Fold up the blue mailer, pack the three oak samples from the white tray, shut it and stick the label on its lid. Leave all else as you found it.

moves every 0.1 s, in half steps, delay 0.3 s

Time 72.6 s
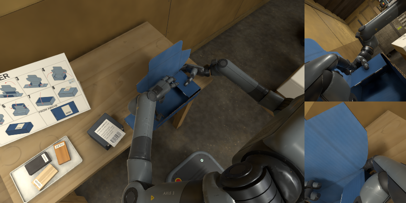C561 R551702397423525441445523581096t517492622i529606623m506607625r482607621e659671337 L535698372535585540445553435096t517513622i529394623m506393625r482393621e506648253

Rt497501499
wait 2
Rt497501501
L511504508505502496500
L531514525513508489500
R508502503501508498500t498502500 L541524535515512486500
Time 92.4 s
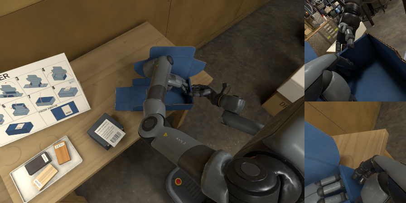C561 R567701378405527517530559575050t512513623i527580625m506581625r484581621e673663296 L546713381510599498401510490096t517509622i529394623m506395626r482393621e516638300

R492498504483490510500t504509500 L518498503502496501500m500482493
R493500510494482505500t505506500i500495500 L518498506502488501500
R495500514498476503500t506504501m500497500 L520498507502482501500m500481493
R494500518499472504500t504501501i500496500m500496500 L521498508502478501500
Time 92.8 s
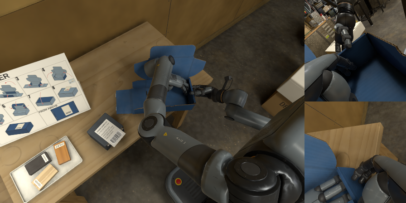C561 R567700379404524513527573562046t507518622i526578624m506583625r484581621e678664303 L546713380509600498401509491096t517513622i529394623m506395625r482393621e516637301

R496502522499468504500t504499501i500497500 L523498509500474500500m500481493e487504481
R496500522498468503500t504497500 L525498510500472500500e489502482
R495500524499466502500t503493500i500498500 L528500513502470501500m500480493e490506480
R495500524499464502500t501493500i500498500 L529500511502470501500
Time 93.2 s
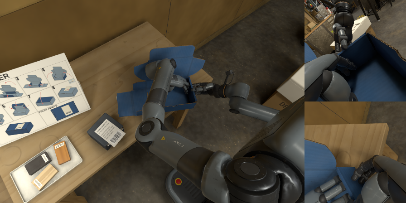C561 R569700382403523500518575563042t513522623i526578625m506582625r484581621e686662317 L547713381508600499403508479096t517513622i529394623m506395625r482393621e514639296

R495500524498464503500t500494500i500498500m500499499e522430637 L532500511502470501500
R495498524498464503500m500500499e510418639 L532500514502470501500
R495500524498464503500m500501500e495412630 L532500514500470500500m500480494
R493500520498464503500m500502501 L531500515500472500500
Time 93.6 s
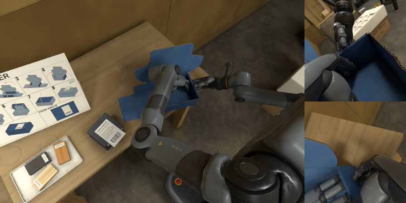C561 R571700387405523479504575566047t517516624i527579624m506580625r484581621e694654341 L550713382507600501409507458096t517513622i529394623m506394624r482393621e511640291

R493498517498466503500 L531500515502474501500
R494500515499472502500 L531500515502478501500
R494504515497476500500e446418584 L529500514500482500500
R493500510497478500500e450438562 L526500512500486500500
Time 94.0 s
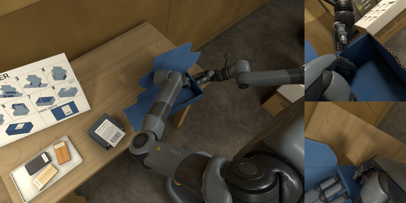C561 R573700393412523458489575565052t516513623i527581624m506580624r484581621e695636367 L553713384506600503421507439096t517513622i529394623m506394625r482393621e509641287

R490496497i500498501e467464535 L520498510499492502500
R487494488e482492514
Re492504504 Lm500485494
R486498485498494503500 Lm500486494
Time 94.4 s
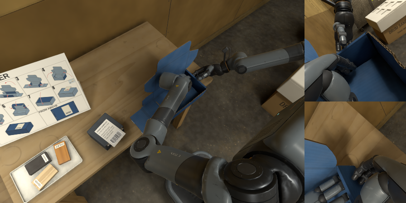C561 R575701398419523445480575562051t516513623i526579624m506581625r484581621e686618384 L556714385506600505432508427096t517513622i529394623m506390624r482393621e511644285

L514496508500502500500m500487495
Rm500498499 Lm500487495
Lm500487495
R491496489 L507496500m500488496
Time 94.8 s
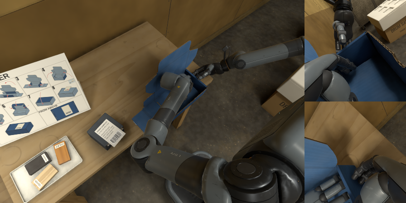C561 R575700399420523444479575562053t516513623i527581625m506582625r484581621e685616385 L556714386505600505433507426096t517513622i529394623m506390624r482393621e511644285

R498494493 L502494494
R512488501499494502500m500501501 L494482488502502501500m500489496
R529480508502492501500t500498500i500499500m500502501r500501500 L489466482503500500500m500494497
R537470507512482501500t500493500i501507499m500507500r499507500 L478448469505494496500m500501500
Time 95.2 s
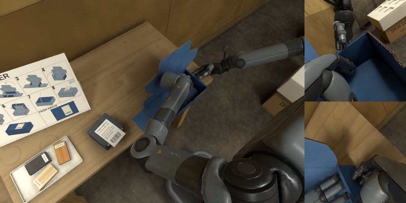C561 R575700399421523444478576562052t516513623i527581625m506580624r484581621e686616385 L556714385505600505433507426096t517513622i529394623m506390624r482393621e511645285

R534460500522472501500t500488500i501515500m500512500r499512500 L469436458508490493500m500510503
R523456492530462502500t500484500i502517500m500516500r499516500 L461432445502482494500m500511504
R515454486535454503500t501483499i501515500m500517500r498517500 L455434433494474495500m500509503
R511456485535452503500t501487498i501510499m500514500r499510500 L454442424480466500500
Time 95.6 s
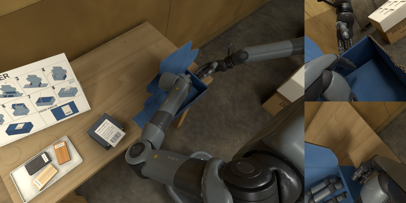C561 R580696400424524439473573563055t516510624i527581625m506583625r484583621e690615382 L553707382506600507434509425096t517513622i529394623m506381621r482393621e506643279

R511456485536452501500i501508498r499506500 L453450421469460505500
R509460487536452501500t500497499r500504500 L453458421465456504500
R505466486535454503500e495478506 L454468424465454497500
R496478482535454503500 L455480430471452489500e486466448
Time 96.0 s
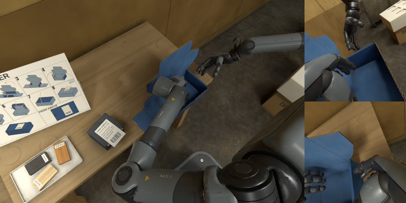C561 R585687397445540427452557567096t517490623i529601625m506604625r482603621e694610381 L544693368508600504449507414096t517513622i529394623m506392625r482393621e499638262

R485490477536452501500 L457494434476450482500
R480498473536452501500 L460502439478448479500
R479498475538454503500 L462504440479448477500
R479498477536454504500 L460504446482448477500
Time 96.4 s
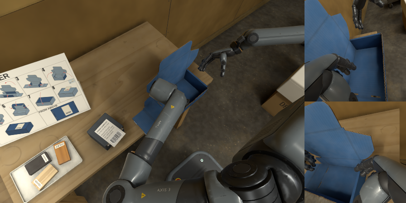C561 R587681394471560425428538559096t517487622i529606623m506607625r482607621e693605382 L535686351512598483480486403096t517513622i529394623m506393625r482393621e495631250

R476500478535452503500 L459504451482450477500
R476500478536452501500 L456512468485454479500
R475498480536454501500 L452520487489458485500
R473500480534454505500 L448526504492462487500
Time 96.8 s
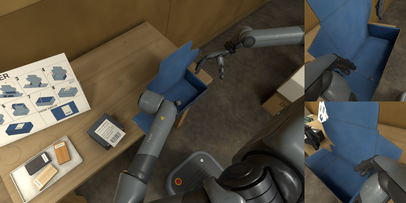C561 R584681389494579439410523538096t517487622i529606623m506607625r482607621e689608384 L527686338536591479515472405096t517513622i529394623m506393625r482393621e496626236

R469502485532454506500 L448528514495464486500
R465510487531450512500 L447530526497468488500
R458518489524448518500 L445530539496476492500
R454526491520448520500 L443528558498486496500
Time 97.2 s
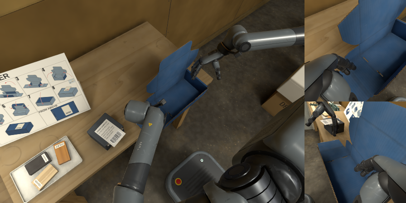C561 R579682385510592462401514509096t517487622i529606623m506607625r482607621e684612387 L517690334553583486539460417096t517513622i529394623m506393625r482393621e497624231

R449526495520448520500 L443528575
R449532495517452520500 L462520556500498500500
R452536495514456518500 L486506522
R464554491512468514500
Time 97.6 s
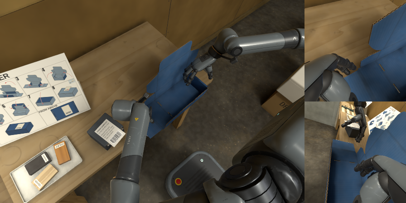C561 R570685383509599485404505473096t517487622i529606623m506607625r482607621e675619390 L505696342561579494551455426096t517513622i529394623m506393625r482393621e497630238

R478574494509482509500e465536494
R488586496e473536490
R493582500
R497574500500500500500
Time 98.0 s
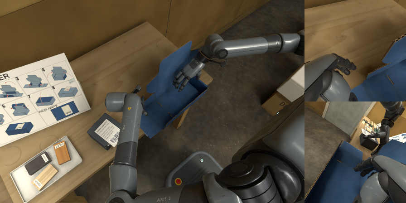C561 R560694383499600498417498444096t517487622i529606623m506607625r482607621e665628390 L500698350562578494551455427096t517513622i529394623m506393625r482393621e497633246

R500564500
R501538498
hold
hold
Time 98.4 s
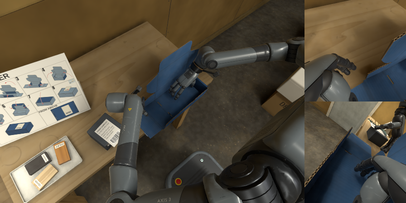C561 R558712382498600499419498441096t517487622i529606623m506607625r482607621e659635388 L500698350561579495551455427096t517513622i529394623m506393625r482393621e497633245

Rm500498501
Rt500502501
Rt500503501
hold
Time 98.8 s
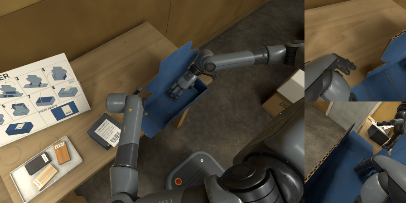C561 R557714382496600499419496442096t517486621i529606623m506608624r482607621e659637387 L501698349561579495551455427096t517513622i529394623m506393625r482393621e497633245

L496502505
Rt500503501m500498501
Rt500504501
hold
